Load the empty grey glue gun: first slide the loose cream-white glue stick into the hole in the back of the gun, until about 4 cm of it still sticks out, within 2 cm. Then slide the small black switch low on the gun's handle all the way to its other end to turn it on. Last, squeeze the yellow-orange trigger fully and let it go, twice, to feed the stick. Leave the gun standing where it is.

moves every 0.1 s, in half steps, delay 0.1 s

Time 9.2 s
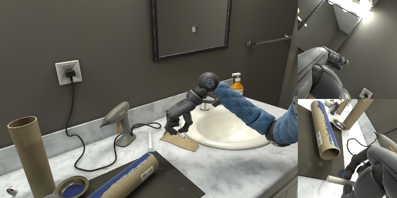C522 R518602419489599498401489488000t517534608i525554609m506544566r487541559e607599405 L465528282513504599589543487096t517513622i529394624m506393625r482393621e510603201

R463470557498526520500
R463470557498526520500
R463468557497526522500
R463468557497526522500
R464468555498526520500
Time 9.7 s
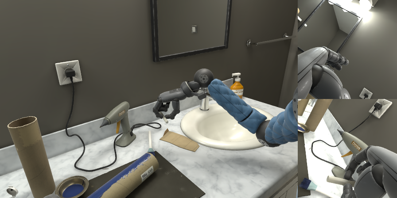C522 R507593436469595500406469513000t517534608i525554609m506544566r487541559e600599406 L465528282513504599589543487096t517513622i529394624m506393625r482393621e509603201

R465470554498524520500
R469472549499522519500
R478478536500518514500
R485486521499512509500
R494492508499506504500
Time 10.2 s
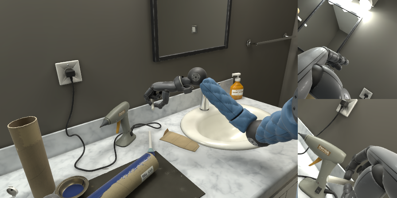C522 R497586450454588506417454533000t517534608i525554609m506544566r487541559e592600407 L465528282513504599589543487096t517513622i529394624m506393625r482393621e509603201

hold
hold
R501496498
R501496498
R501496498
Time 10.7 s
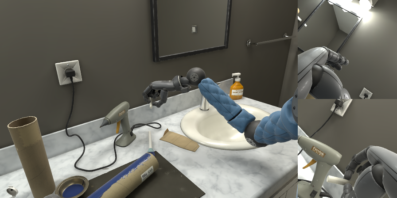C522 R496586452452588507419453535000t517534608i525554609m506544566r487541559e591600407 L465528282513504599589543487096t517513622i529394624m506393625r482393621e510603201

R495496504501504503500
R486496510498508506500
R474500521495514511500
R462500530493520514500
R456500535494524515500
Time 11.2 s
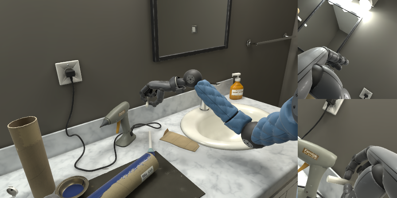C522 R491586456448585508425449543000t517534608i525554609m506544566r487541559e588600406 L465528282513504599589543487096t517513622i529394624m506393625r482393621e510603201

R453498536493524517500
R456498532493522517500
R457498526495520514500
R464498517497514508500
R471498507499508504500
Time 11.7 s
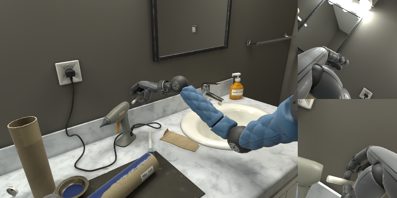C522 R478586465439578514443444560000t517534608i525554609m506544566r487541559e575602403 L465528282513504599589543487096t517513622i529394624m506393625r482393621e509603201

R482498502
R488498499
hold
hold
hold
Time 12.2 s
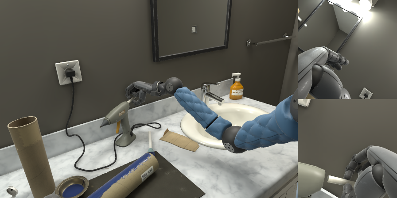C522 R474587466438577516445443561000t517534608i525554609m506544566r487541559e570601402 L465528282513504599589543487096t517513622i529394624m506393625r482393621e510603201

hold
R501498496
R502498494
R500498493
R500498493
R499498494
R498498496
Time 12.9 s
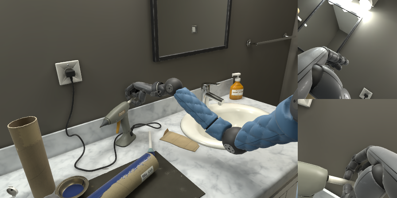C522 R473587465438577516445443561000t517534608i525554609m506544566r487541559e570602401 L465528282513504599589543487096t517513622i529394624m506393625r482393621e510603201

R497498498500502500500
R499498497504504498500
R502494494511512495500
R506490492518520495500
R508488488522522493500
